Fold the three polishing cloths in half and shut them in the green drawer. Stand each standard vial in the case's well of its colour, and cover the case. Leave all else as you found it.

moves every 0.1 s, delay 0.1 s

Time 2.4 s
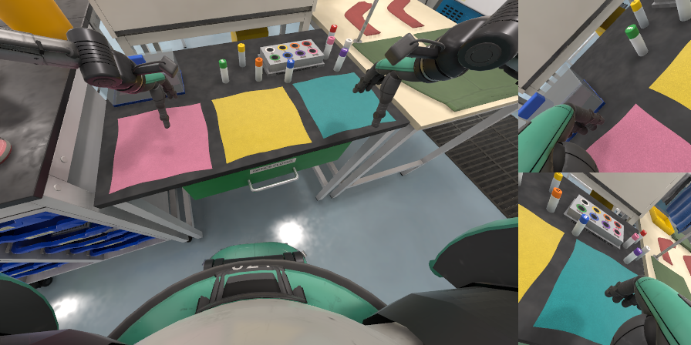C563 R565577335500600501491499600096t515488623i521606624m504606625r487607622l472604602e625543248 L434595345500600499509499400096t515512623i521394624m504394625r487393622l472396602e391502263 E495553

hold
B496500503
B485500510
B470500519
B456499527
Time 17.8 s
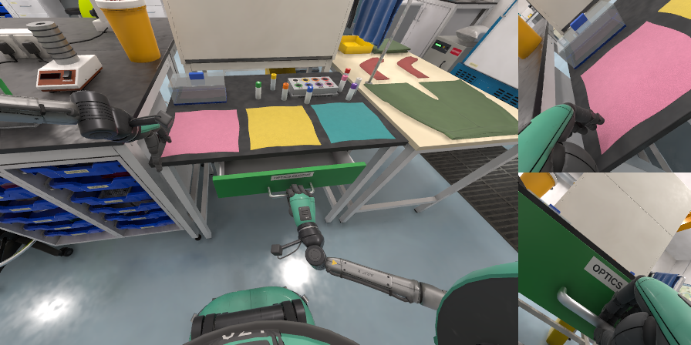C552 R529637326490565576491424564004t515542623i517560625m505562625r488564621l472558609e605588240 L428599339500600499515499401096t515512623i521394624m504394625r487393622l472396602e390506255 E492542

R502496478
R502496477
R502496478
R502496478
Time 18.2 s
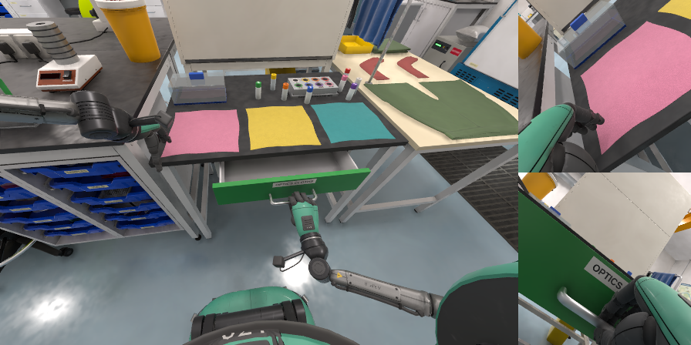C552 R530637318490565576491424564004t515542623i517560625m505562625r488563621l472558609e607586237 L428599339500600499515499401096t515512623i521394624m504394625r487393622l472396602e390506255 E492542

R502496478
R502496477
R502496477
R502496477
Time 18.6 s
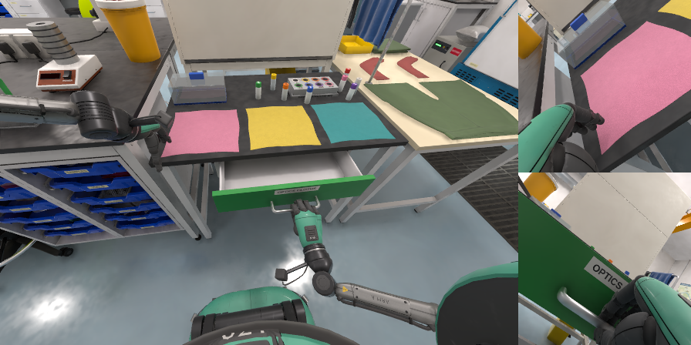C552 R531637311490565576491424564004t515542623i517560625m505562625r488564621l472558609e609584234 L428599339500600499515499401096t515512623i521394624m504394625r487393622l472396602e390506255 E492542

R502496478
R502496478
R501496479
R501496481
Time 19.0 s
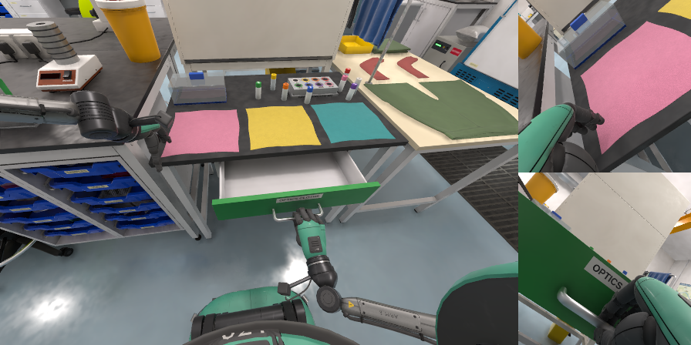C552 R532637304490565576491424564004t515542623i517560625m505562625r488564621l472558609e610583231 L428599339500600499515499401096t515512623i521394624m504394625r487393622l472396602e390506255 E492542

R501496484
R500496488
hold
hold
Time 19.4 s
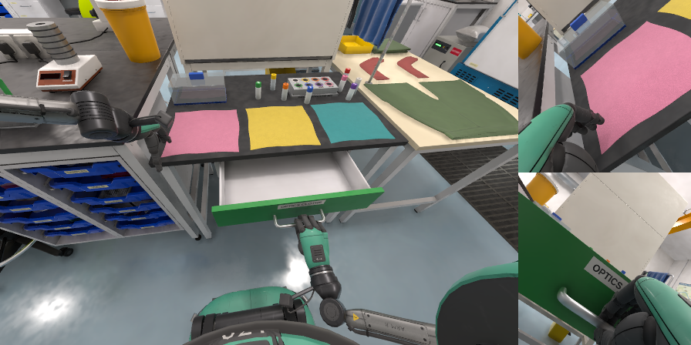C552 R532638301490565576491424564004t515542623i517560625m505562625r488564621l472558609e611582230 L428599339500600499515499401096t515512623i521394624m504394625r487393622l472396602e390506255 E492542

hold
R499496495
R499496493
R500496491
R500496489
R500496489
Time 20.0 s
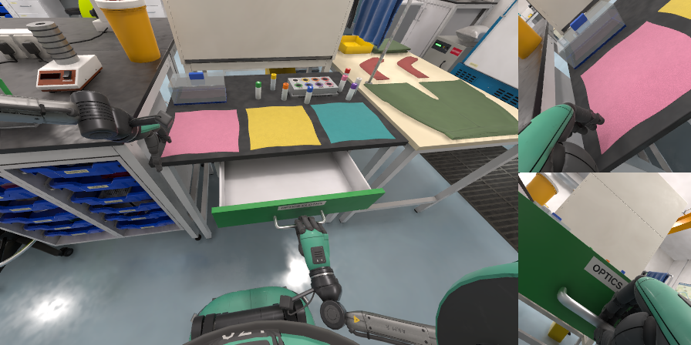C552 R532638300490565576491424564004t515542623i517560625m505562625r488564621l472558609e611582230 L428599339500600499515499401096t515512623i521394624m504394625r487393622l472396602e390506255 E492542

R500496489
R500496489
R500496489
R500496489
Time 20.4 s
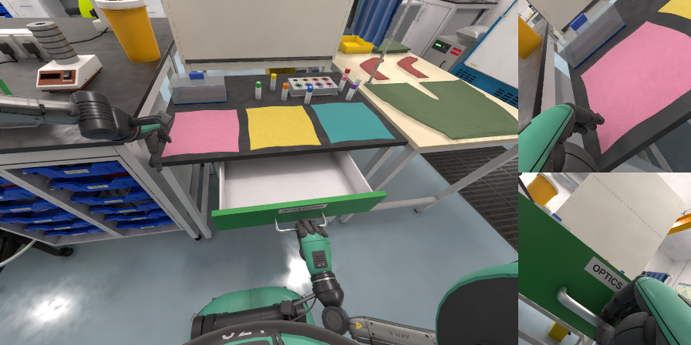C552 R533638297490565576491424564004t515542623i517560625m505562625r488564621l472558609e611581229 L428599339500600499515499401096t515512623i521394624m504394625r487393622l472396602e390506255 E492542

R500496489
R500496489
R500496489
R500496489
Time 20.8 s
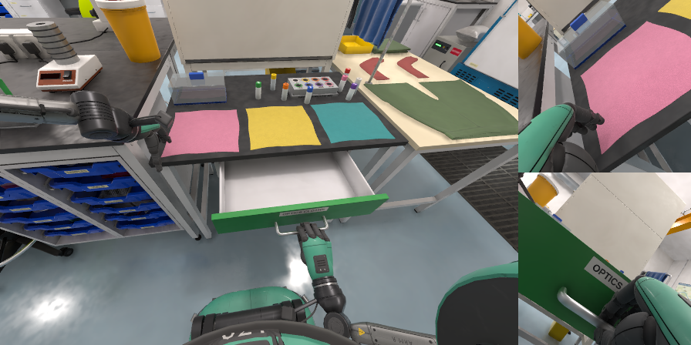C552 R533638295490565576491424564004t515542623i517560625m505562625r488564621l472558609e612581228 L428599339500600499515499401096t515512623i521394624m504394625r487393622l472396602e390506255 E492542

R500496489
R500495489
R499495490
R499496490
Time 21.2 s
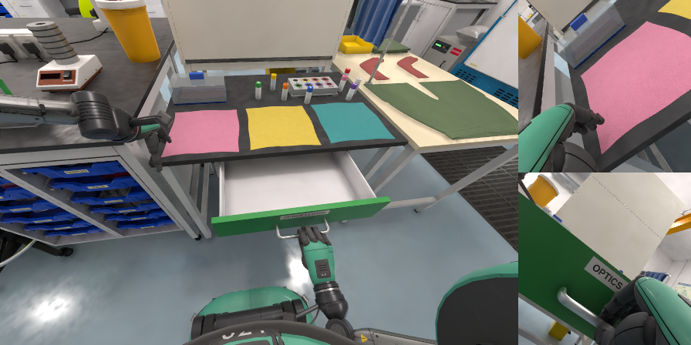C552 R533638292490565576491424564004t515542623i517560625m505562625r488563621l472558609e612580227 L428599339500600499515499401096t515512623i521394624m504394625r487393622l472396602e390506255 E492542

R500496489
R500496488
R500495489
R500495489
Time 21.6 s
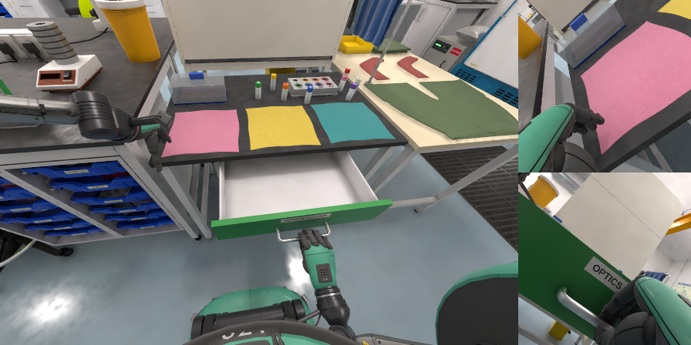C552 R534638289490565576491424564004t515542623i517560625m505562625r488563621l472558609e612580227 L428599339500600499515499401096t515512623i521394624m504394625r487393622l472396602e390506255 E492542

R499496489
R499496489
R500495489
R500495489
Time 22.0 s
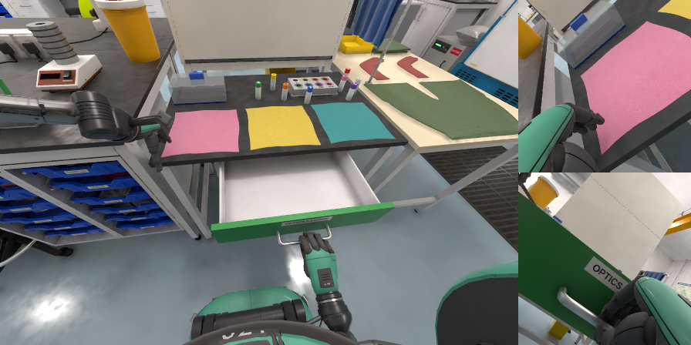C552 R534638287490565576491424564004t515542623i517560625m505562625r488564621l472558609e612579226 L428599339500600499515499401096t515512623i521394624m504394625r487393622l472396602e390506255 E492542

R499495489
R499496489
R500495489
R500495489
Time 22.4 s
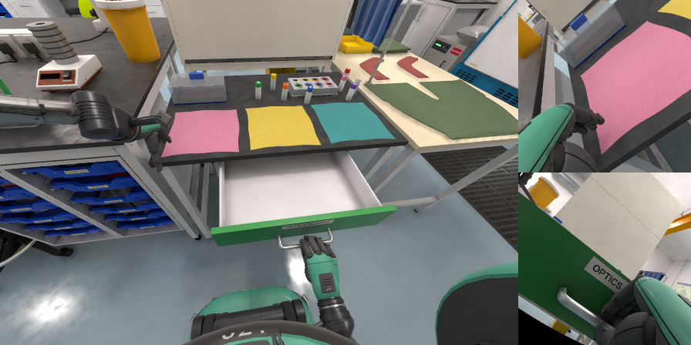C552 R534638284490565576491424564004t515542623i517560625m505562625r488563621l472558609e613579225 L428599339500600499515499401096t515512623i521394624m504394625r487393622l472396602e390506255 E492542

R499495489
R499495489
R499495489
R499495489
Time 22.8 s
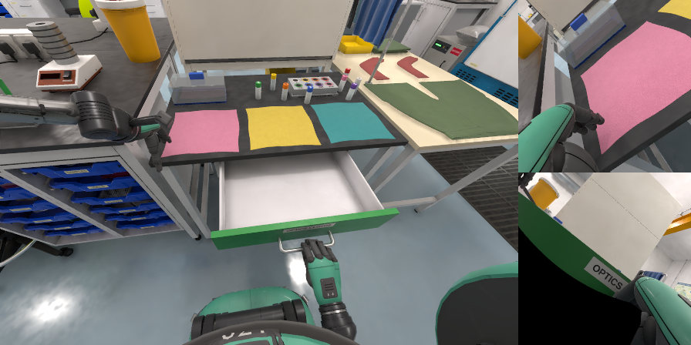C552 R535638282490565576491424564004t515542623i517560625m505562625r488563621l472558609e613579224 L428599339500600499515499401096t515512623i521394624m504394625r487393622l472396602e390506255 E492542

R499495488
R499495488
R499495489
R499495489
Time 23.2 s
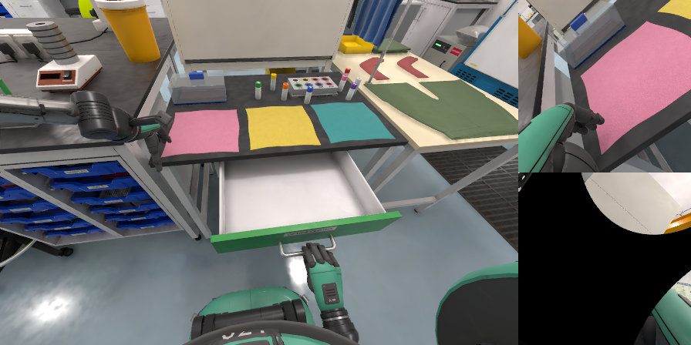C552 R535638280490565576491424564004t514542623i517560625m505562625r488563621l472558609e613578224 L428599339500600499515499401096t515512623i521394624m504394625r487393622l472396602e390506255 E492542

R499495489
R499495490
R499495492
hold
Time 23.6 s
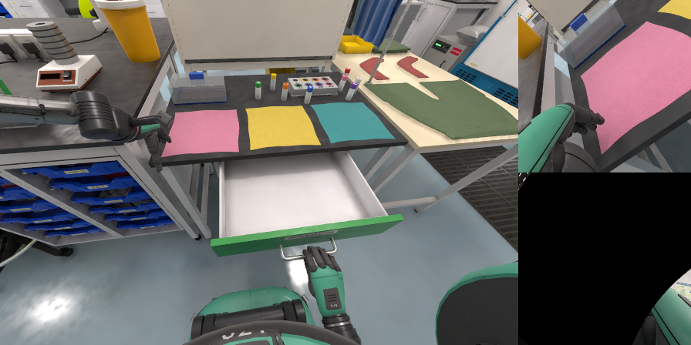C552 R535638278490565576491424564004t515542623i517560625m505562625r488563621l472558609e613578223 L428599339500600499515499401096t515512623i521394624m504394625r487393622l472396602e390506255 E492542

hold
R500499499500500500500
hold
Rl501498499
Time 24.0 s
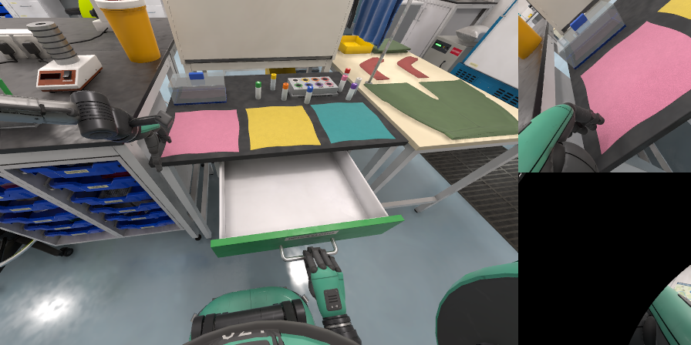C552 R535638278490565576491424564003t515543623i517560625m505561624r488563621l472559609e613578223 L428598339500600499515499401096t515512623i521394624m504394625r487393622l472396602e390506255 E492542

hold
R500500500500500500500
hold
R500499499
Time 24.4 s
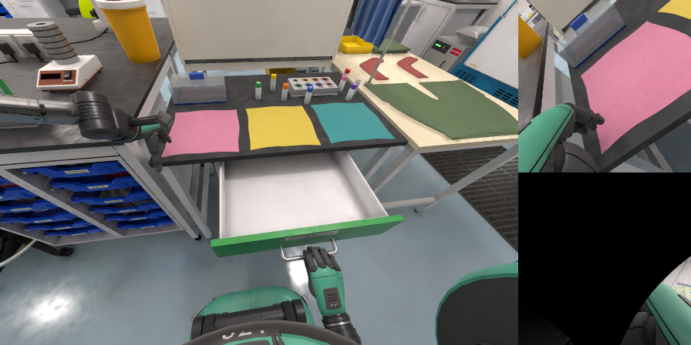C552 R536638279491565576490424564000t515544623i517558625m505560624r488563621l472559609e613578224 L428599339500600499515499401096t515512623i521394624m504394625r487393622l472396602e390506255 E492542

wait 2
Rt503521489i502487495m500495498r500498499l500499500
Rt500502499i500499500m500499500r500499500l500499500
Rt500499500i500501500m500501500r500501500l500501500
Rt500499500i499502500m500502500r500502500l500502500
Rt500499500i499502500m500502500r500503500l500503500
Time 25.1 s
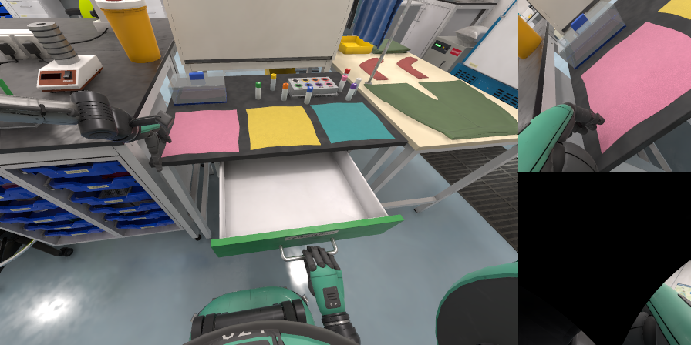C552 R535638279491565576491424564006t515541623i517561625m505562625r488564621l472560609e613578224 L428598339500600499515499401096t515512623i521394624m504394625r487393622l472396602e390506255 E492542

Rt500499500i499502500m500502500r500503500l500503500
Rt500488500i501508500m500508500r500508500l500509500
Rt500478500i501513500m500511500r500512500l500511500
Rt500475500i503517500m500517500r500513501l500513501
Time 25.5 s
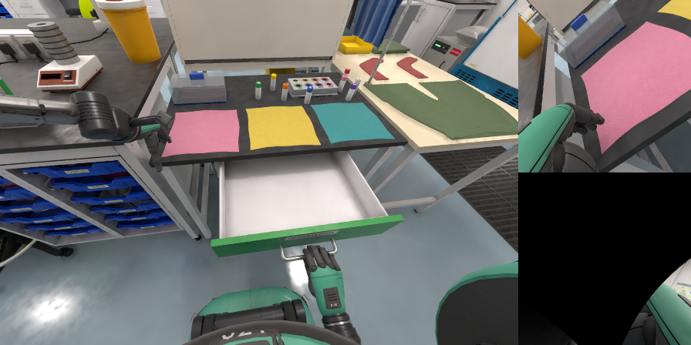C552 R535638278490565576491424564023t515531623i518568625m504569625r488572621l473568609e613578224 L428598339500600499515499401096t515512623i521394624m504394625r487393622l472396602e390506255 E492542

Rt500484501i503511501r500511500l500512500
Ri502505500m500506500r500505500
Rt500499501i501500500m500499501r500500499
Rr500497500l500502500
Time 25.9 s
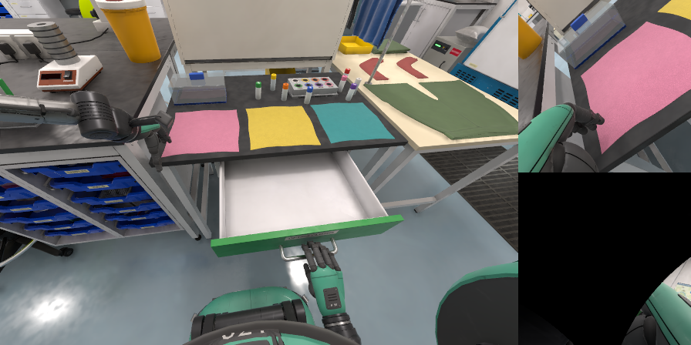C552 R536638278490565576491424564050t515515624i520578625m504580625r488581621l473580609e613578224 L428598339500600499515499401096t515512623i521394624m504394625r487393622l472396602e390506255 E492542

Ri501500500
hold
hold
R504491496502500501500 L500498499t500495501i500505501m500505500r500505500l500503502
R509481493504500502500 L500496498t500490501i500510501m500511500r500511500l500508504
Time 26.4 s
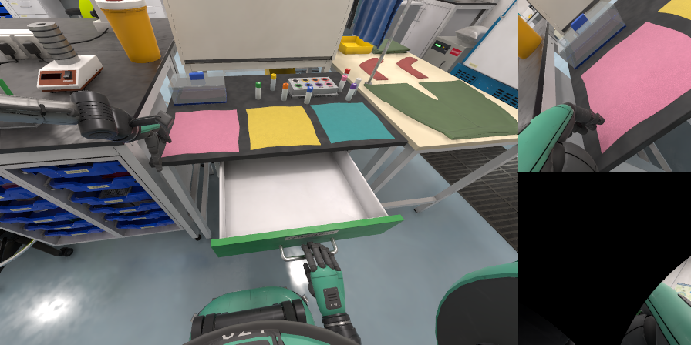C552 R536637278490564576491423563048t515515625i521578625m504578626r488579622l473581609e614577224 L428598339500600499515499401096t515511623i521396625m504395625r487394622l472396602e390506255 E492542

R514474494506500502500 L500493496t500489501i500512501m500512500r500512500l500509505
R518471498508500501500 L500491495t500487500i500512500m500512500r500512500l500508504
R521468500509500501500 L499490495t500488500i500511500m500512500r500512500l501507503
R522466502510500502500 L499491495t500488500i500511500m500512500r500512500l501509502
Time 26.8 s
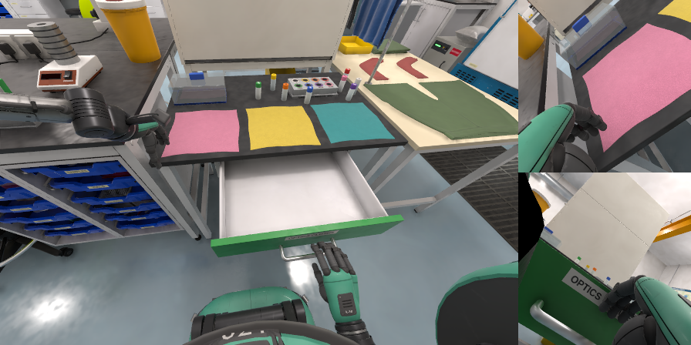C552 R543625277489556582493417555048t515515625i521578625m504578626r488579622l473581609e619569227 L428595338500600499515499401070t515496624i521411626m504410625r488410622l472406608e389504252 E492542

R523464503510500502500 L500491495t500498500i500506500m500508500r500507500l500509502
R523462504511500501500 L500491495t500487500i500505500m500502500r500505500l500507500
R520464506511501501500 L499491495t500499500i500502500m500502500r500502500l500501500
R516470509511501501500 L499492494t500496500i500504500m500504500r500504500l500504500
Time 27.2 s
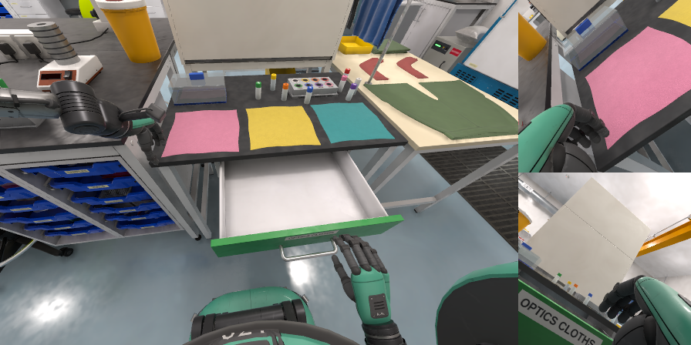C552 R551611278487545588494411544048t515515625i521578625m504578626r488579622l473581609e624557233 L428592336500600499515499401054t515487625i521418626m504417625r488418622l473416609e388503249 E492542

R510478513509500501500 L499492494t500493499i500506499
R504485518506500501500 L499492494t502475495i500513498m500507498
R498490526504501501500 L499493493t500498500i500502500m500501500
R495492535 L499493493500501500500t499507501i500496501
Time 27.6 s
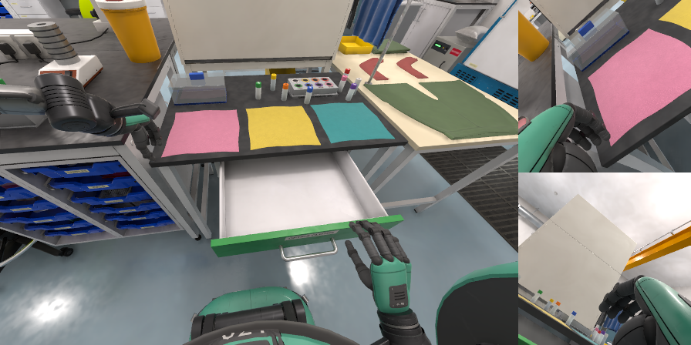C552 R554602286487534593496406534048t515515625i521578625m504578626r488579622l473581609e625553237 L427588333500600499515499401030t516471622i521428624m504424624r488421622l473419609e386502246 E492542

R492494541502500500500 L499493493t499514502
R491495544502500500500 L499493494500502499500
R490495544502500500500 L499494493
R489495541 L499493493500502499500
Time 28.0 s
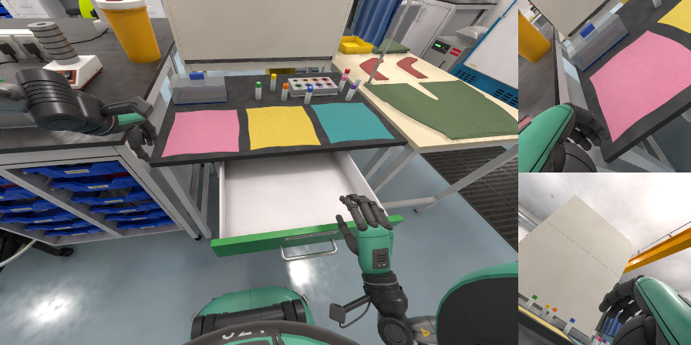C552 R551599304487531594497405531048t515515625i521578625m504578626r488579622l473581609e624556239 L427586330501600500512500401048t515485624i521422626m504422625r488421622l473419609e384502242 E492542

R488495536497499499500 L498494493
R489495531493498498500 L498493493500502499500
R489495527490497497500 L498494492
R489495525488496496500 L498493492500501499500
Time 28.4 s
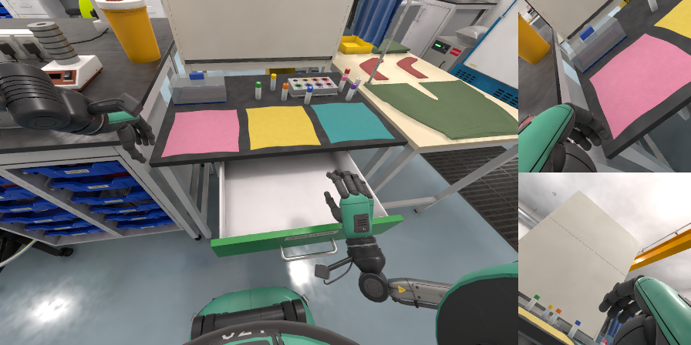C552 R546597318486539591494408538048t515515625i521578625m504578626r488579622l473581609e624557241 L426583327502600500510499401048t515485624i521422626m504422625r488421622l473419609e382503237 E492542

R488495524487496496500 L497494492500501499500
R487495523486496496500 L497494492500502499500
R486495521486496496500 L497495492
R486495521487496496500 L497494492500502500500
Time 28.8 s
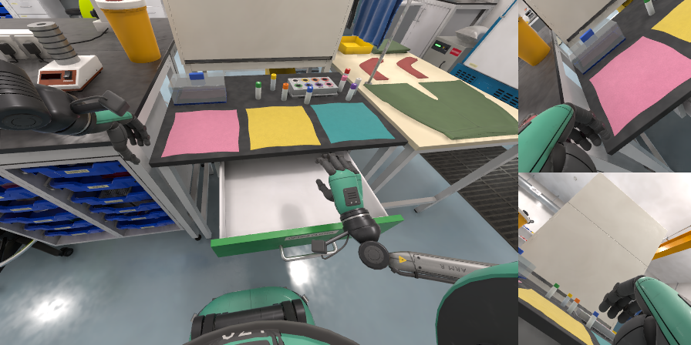C552 R541596326484554583487416552048t515515625i521578625m504578626r488579622l473581609e624554245 L426581324503600500508500400048t515485624i521422626m504422625r488421622l473419609e380505232 E492542

R485495521487497496500 L497494492
R485495522487497496500 L497495492500502499500
R483495522487497497500 L497495491
R482495522487497497500 L496495491500501499500
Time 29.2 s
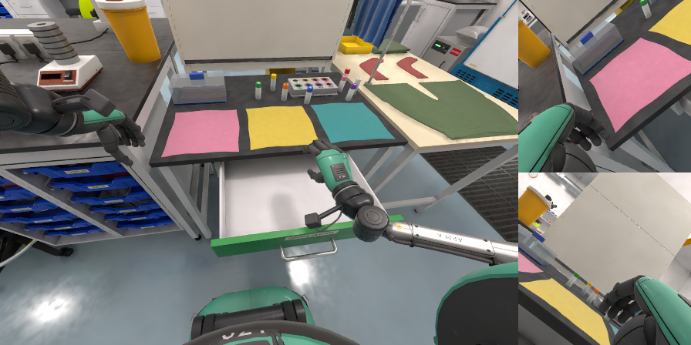C552 R534594336484571569479430568048t515515625i521578625m504578626r488579622l473581609e622558249 L424579320504600500505500400048t515485624i521422626m504422625r488421622l473419609e377508227 E492542

R480494523486498497500 L496495491500502499500
R479494523486499498500e482520528 L496495491
R477495523486499499500 L496496491
R476495524486499498500 L496496491500502499500
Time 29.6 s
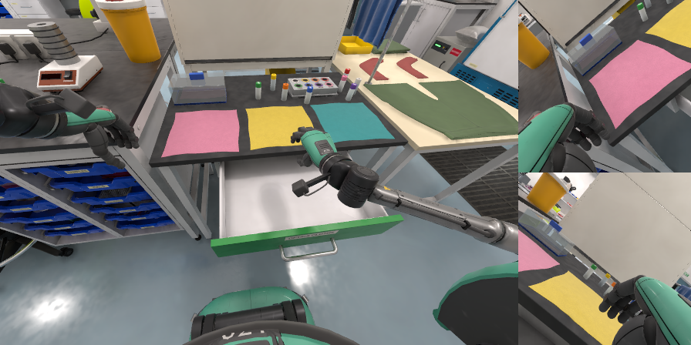C552 R527593344485582555476443579048t515515625i521578625m504578626r488579622l473581609e615567259 L423577317505600500504500400048t515485624i521422626m504422625r488421622l473419609e375514221 E492542

R474495524486500498500 L496496491
R472495524487500498500 L496496491500502499500
R471495523487500499500 L495496490
R472494522487500499500 L496497490500501500500
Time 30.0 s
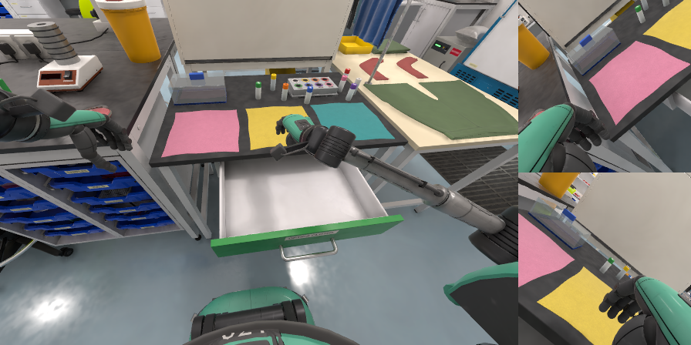C552 R516591354488592538474460588048t515515625i521578625m504578626r488579622l473581609e600574275 L421575313506600500501500400048t515485624i521422626m504422625r488421622l473419609e372524216 E492542

R477495517490500499500 L497498492500501500500
R483496513493500499500 L498498494
R491498507496500499500 L499499497500501500500
L500499499500501500500
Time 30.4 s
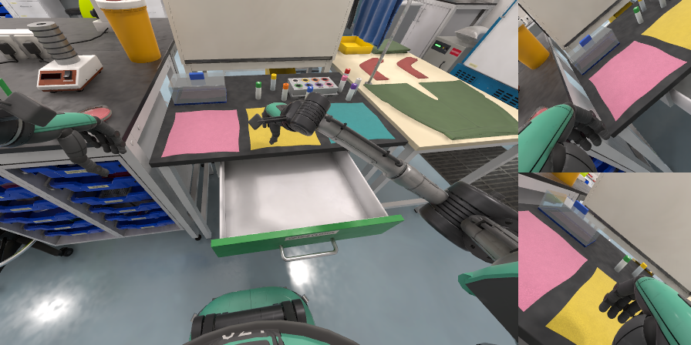C552 R507590360489596524473474593048t515515625i521578625m504578626r488579622l473581609e590574284 L420574310507600500499500400048t515485624i521422626m504422625r488421622l473419609e371534213 E492542

hold
hold
hold
R500500500 L498500500
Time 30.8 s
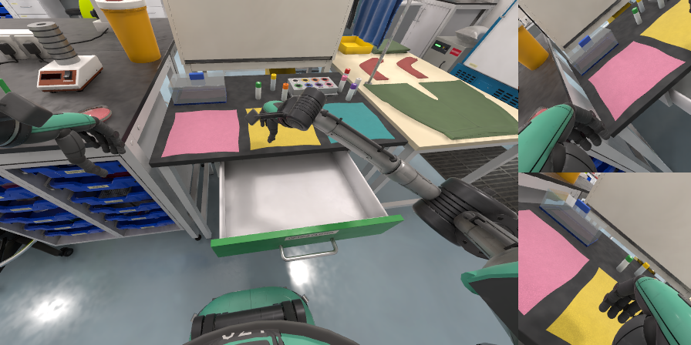C552 R507590360489596524474474593048t515515625i521578625m504578626r488579622l473581609e590574284 L420574310507600500499500400048t515485624i521422626m504422625r488421622l473419609e371534213 E492542

L496500502500498499500
L492499504501497499500
Re500500500 L489500507501496499500e500516501
L488501509502496498500e501523503
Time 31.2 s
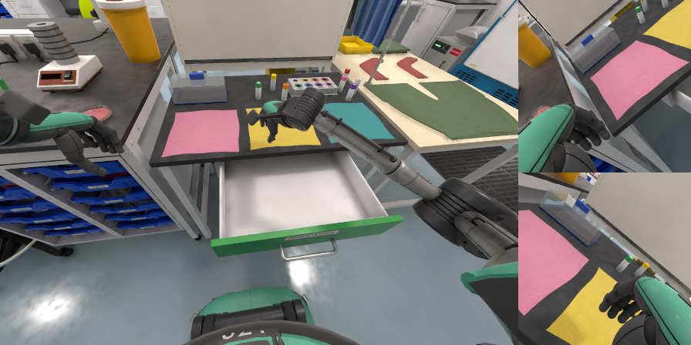C552 R507590360489596524474474593048t515515625i521578625m504578626r488579622l473581609e590574284 L418574311508600501502501400048t515485624i521422626m504422625r488421622l473419609e371538213 E492542

L489501512502496497500e502525506
L491504514501496497500e503527511
L497503517501497498500
L503505518
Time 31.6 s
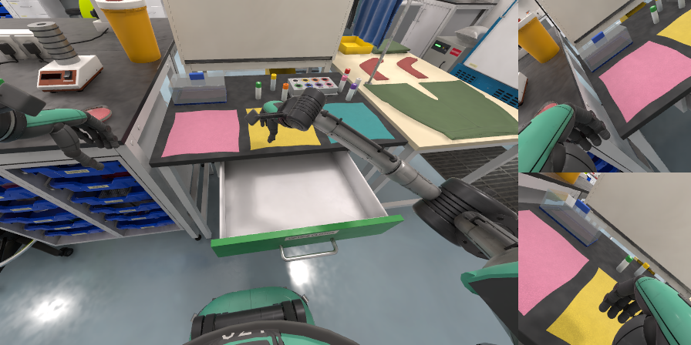C552 R507590360489596524474474593048t515515625i521578625m504578626r488579622l473581609e590574284 L414576318512599504508503400048t515485624i521422626m504422625r488421622l473419609e372549218 E492542

L509502521500501500500e507523527
L515501522500502500500e508518530
L518499522501503501500e509513531
L520497520501504502500e510510531
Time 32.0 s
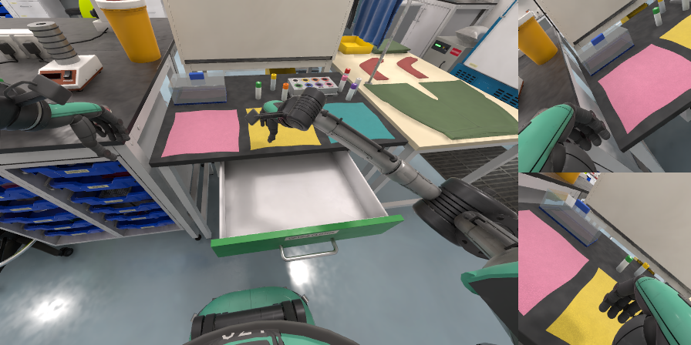C552 R507590360489596524474474593048t515515625i521578625m504578626r488579622l473581609e590574284 L418576326512599503506502400048t515485624i521422626m504422625r488421622l473419609e376557230 E492542

L520495517501504503500e509505528
L518495514500503504500e508502524
L514496510500503503500e506500518
L508497506501502502500
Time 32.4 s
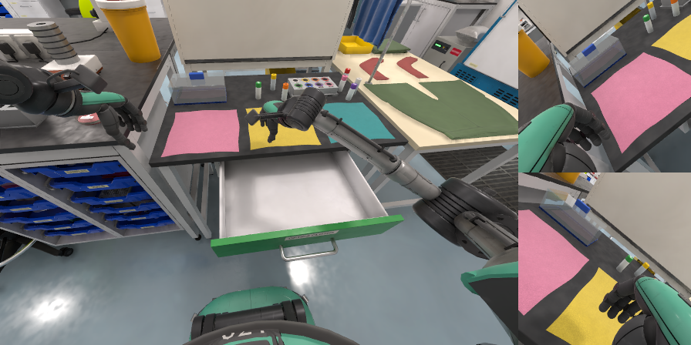C552 R507590360489596524474474593048t515515625i521578625m504578626r488579622l473581609e590574284 L426575333507600503500503400048t515485624i521422626m504422625r488421622l473419609e379558241 E492542

L503499503
L501499501
hold
hold
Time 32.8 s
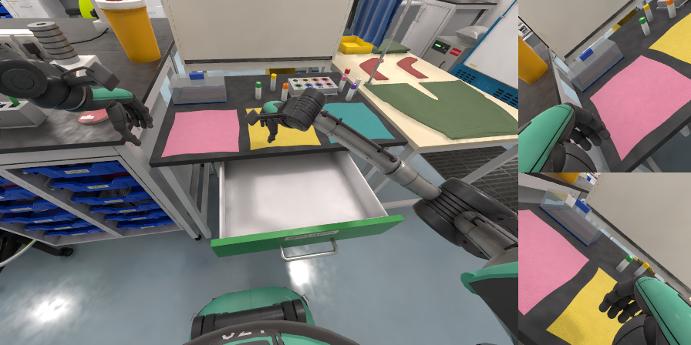C552 R507590360489596524474474593048t515515625i521578625m504578626r488579622l473581609e590574284 L427575334507600504499504400048t515485624i521422626m504422625r488421622l473419609e380559242 E492542

R494500504499500500500l500499500 L500502508t500499500i500501500
R487500510497500500500 L499505518499500500500
R479501516496500500500 L498509529
R475503521495500499500 L497513536
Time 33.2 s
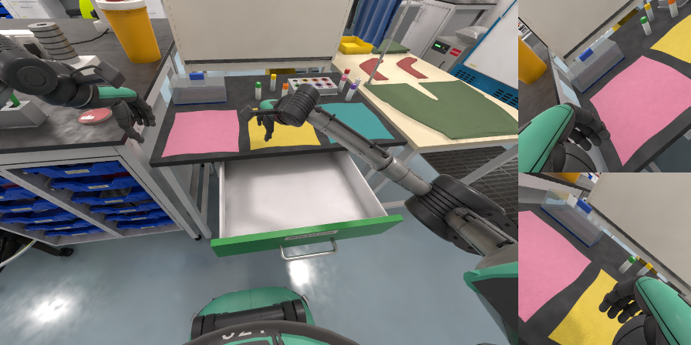C552 R500590365490597520474478594048t515515625i521578625m504578626r488579622l473580609e584574287 L427577342507600502499502400047t515484624i521422626m504422625r488421622l473419609e383561247 E492542

R472504522494500499500 L497516539500500500500
R472504523494500499500e465490519 L497517540500500500500
R473506523494500499500 L497518539500500500500
R474506524495500499500 L497519538500500500500
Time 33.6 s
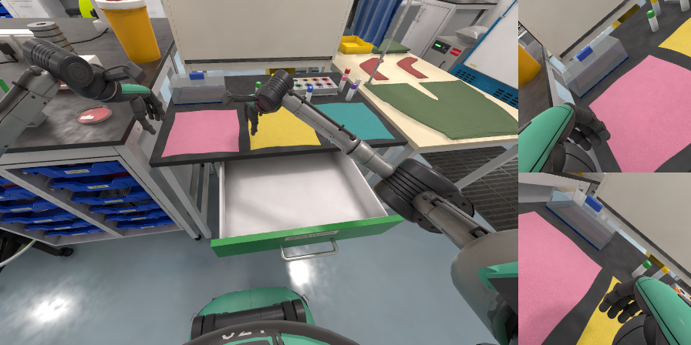C552 R489593374491599510473488596048t515515625i521578625m504578626r488579622l473580609e569570295 L425585359507600501499501400047t515484624i521422626m504422625r488421622l473419609e391563258 E492542

R474508524495500500500 L497522537
R474509524495500500500 L496524536
R476511523495500499500i500499500 L495525534
R478512522496500499500 L495525531
